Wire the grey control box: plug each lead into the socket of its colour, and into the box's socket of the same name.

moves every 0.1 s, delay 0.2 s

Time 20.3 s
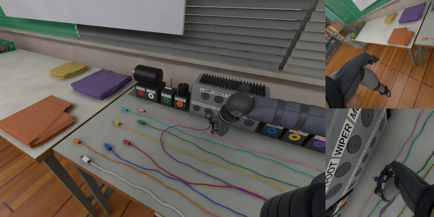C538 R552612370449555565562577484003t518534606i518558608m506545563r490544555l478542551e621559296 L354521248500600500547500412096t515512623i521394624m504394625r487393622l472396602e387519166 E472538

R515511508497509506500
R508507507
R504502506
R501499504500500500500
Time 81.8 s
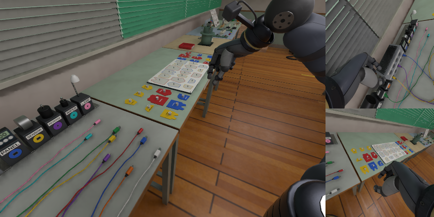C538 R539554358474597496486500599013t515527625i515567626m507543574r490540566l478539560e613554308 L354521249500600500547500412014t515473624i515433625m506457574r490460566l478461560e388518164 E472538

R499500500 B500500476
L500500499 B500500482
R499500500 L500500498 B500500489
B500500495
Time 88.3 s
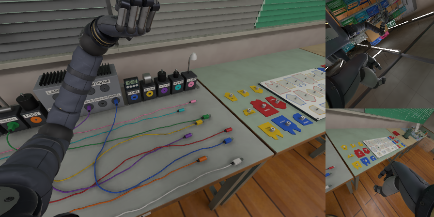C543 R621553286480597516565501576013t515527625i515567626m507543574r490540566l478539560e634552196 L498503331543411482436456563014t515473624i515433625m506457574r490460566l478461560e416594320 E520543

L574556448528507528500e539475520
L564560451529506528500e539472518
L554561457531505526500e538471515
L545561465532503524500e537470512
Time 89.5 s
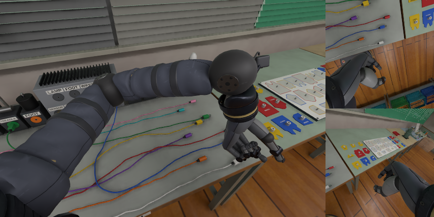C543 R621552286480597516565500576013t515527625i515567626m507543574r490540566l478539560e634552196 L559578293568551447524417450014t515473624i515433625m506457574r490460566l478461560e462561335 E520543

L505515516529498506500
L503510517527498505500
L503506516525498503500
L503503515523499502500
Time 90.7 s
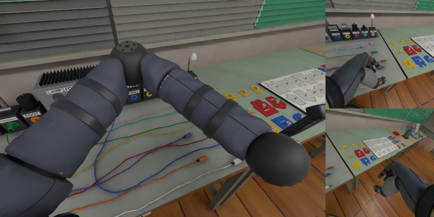C543 R621552286480597516564501576013t515527625i515567626m507543574r490540566l478539560e634552196 L563587312560577520536496407014t515473624i515433625m506457574r490460566l478461560e482538327 E520543

hold
L500500500
hold
hold
L500512500
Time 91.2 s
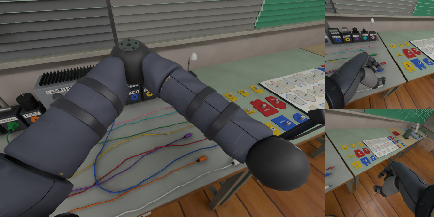C543 R621552286480597516564500576013t515527625i515567626m507543574r490540566l478539560e634552196 L563586313560577523536500407014t515473624i515433625m506457574r490460566l478461560e483537327 E520543

L500526500e505528503
L500536500e503547506
L499539500e502553504
L499538500e498550502
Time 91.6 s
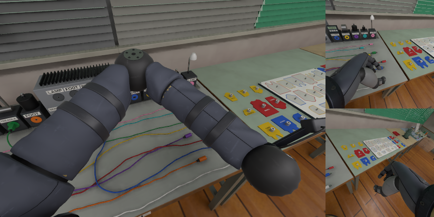C543 R621552286480597516565500576013t515527625i515567626m507543574r490540566l478539560e634552196 L563596313560577523536500407014t515473624i515433625m506457574r490460566l478461560e484547328 E520543

L499534500e497546499
L499527499e498531498
L500520500e500516498
L501512500e500511498
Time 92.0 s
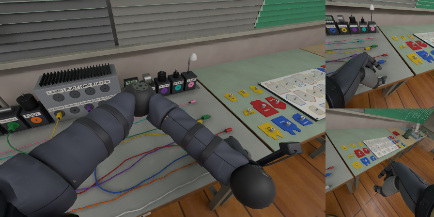C543 R621553286480597516565500576013t515527625i515567626m507543574r490540566l478539560e634552196 L563610313560577523536500407014t515473624i515433625m506457574r490460566l478461560e483563328 E520543

L500507500e499512498
hold
L499501500
hold
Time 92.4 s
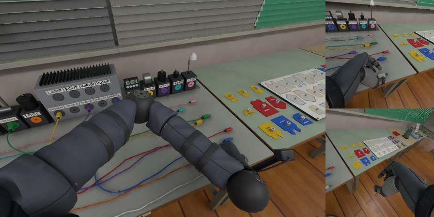C543 R621552286480597516564500576013t515527625i515567626m507543574r490540566l478539560e634552196 L563614313560577523536500407014t515473624i515433625m506457574r490460566l478461560e483570328 E520543

hold
hold
L499506500
L499513500
L499515500
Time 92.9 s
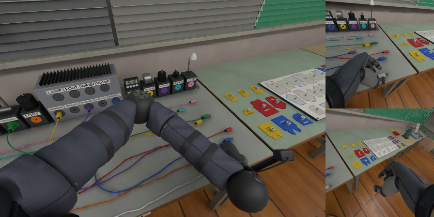C543 R621552286480597516564500576013t515527625i515567626m507543574r490540566l478539560e634552196 L563615313560577523536500407014t515473624i515433625m506457574r490460566l478461560e482570328 E520543

L499512500
L499510500500499500500
L500507500
hold
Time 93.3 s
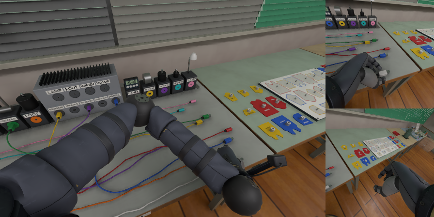C543 R621552286480597516564501576013t515527625i515567626m507543574r490540566l478539560e634552196 L562620313560577523536500407014t515473624i515433625m506457574r490460566l478461560e482573327 E520543

hold
L500501500t500497500i500503500
Lt500496500i500504500
Li500504500
Lt499496500i500505500
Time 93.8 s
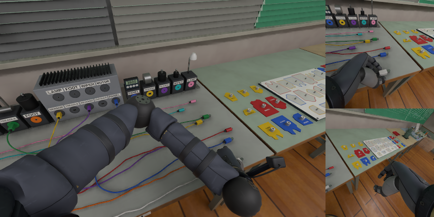C543 R621552286480597516564500576013t515527625i515567626m507543574r490540566l478539560e634552196 L563621313560576524537500407011t516472624i515434625m506457574r490460566l478461560e483574327 E520543

Lt499497500i500505500
Lt499496500i500505500
Li501506500
Lt500498499i501503499
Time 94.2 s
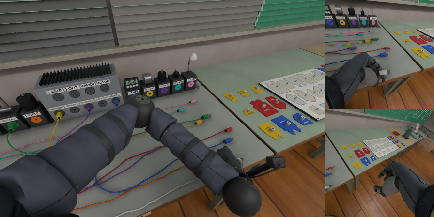C543 R621552286480597516564500576013t515527625i515567626m507543574r490540566l478539560e634552196 L562621313560576524537500407005t516468624i515439626m506457574r490460566l478461560e483574327 E520543

Lt500493498i501508497m500500499r500500499l501500499
Lt501488496i502512495m500500497r500500497l501500497
Lt500486495i502513495
Lt500488496i502510496m500500497r500500497l501500497
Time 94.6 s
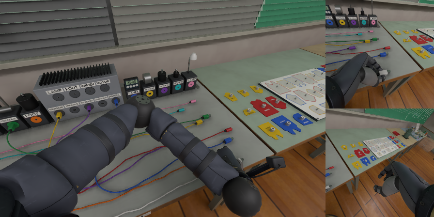C543 R621552286480597516564500576013t515527625i515567626m507543574r490540566l478539560e634552196 L562621313560577524537500407003t516467624i516442625m506457573r490460564l479461558e483574327 E520543

Lt500493498i501506498m500500497r500500497
Lt500495499i501505499m500500497l500500498
Lt499495499m500500497r500500497l500500498
Lm500500497r500499498l500499498
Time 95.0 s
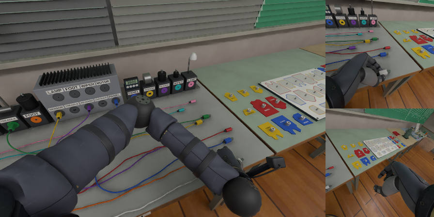C543 R621552286480597516564500576013t515527625i515567626m507543574r490540566l478539560e634552196 L562622313560577524537500407003t516467624i516441625m507456569r490460561l479461555e483574327 E520543

L499495502t500493498i501507497m500500497e499491503
L497489506499499498500t500491498i501509497m500500497r500499498l500499498e498480505
L492485512497495493500t500494498i500505498m500499498e491478508
L487484517495491489500r499499499l500499499e484479510
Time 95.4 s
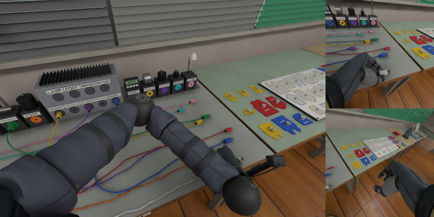C543 R621552286480597516564501576013t515527625i515567626m507543574r490540566l478539560e634552196 L562620314560576524537500407003t516467624i516441625m507456566r490459559l479460553e483572327 E520543

L483485523494489487500r499498500e475479513
L479486527494489486500m500500501e468483513
L475487531494489486500
L471488533494490486500
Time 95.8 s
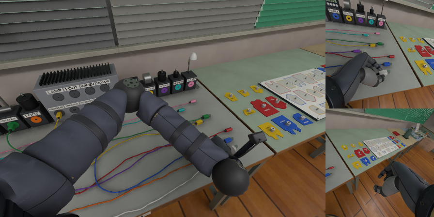C543 R621552286480597516564500576013t515527625i515567626m507543574r490540566l478539560e634552196 L555613324570566527549484414004t515467624i516441625m507455564r490458558l478459552e472561333 E520543

L467490534494490487500
L464491534494489487500
L462492533494489487500
L460493532494490486500
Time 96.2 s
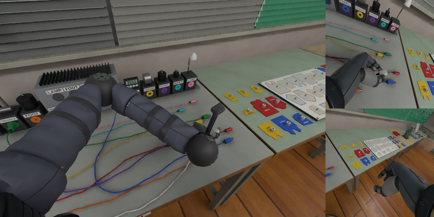C543 R621552286480597516564501576013t515527625i515567626m507543574r490540566l478539560e634552196 L544608337577555533556468424004t515467624i516441625m507456565r490457558l478459552e456561336 E520543

L458493530495490487500
L456495528495490487500
L455496525495490487500e446501483
L454496522495490488500e446498480
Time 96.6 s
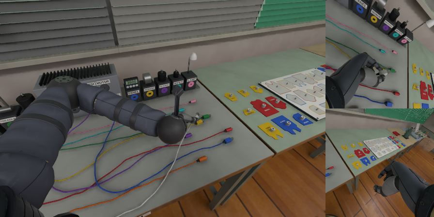C543 R621552286480597516564501576013t515527625i515567626m507543574r490540566l478539560e634552196 L527604351581543541559450436004t515467624i516441625m507456565r490457558l478459552e432563334 E520543

L453497519494490488500e446502475
L451499517494490487500
L450499515495490487500t501495499l500500501
L450499511495490487500
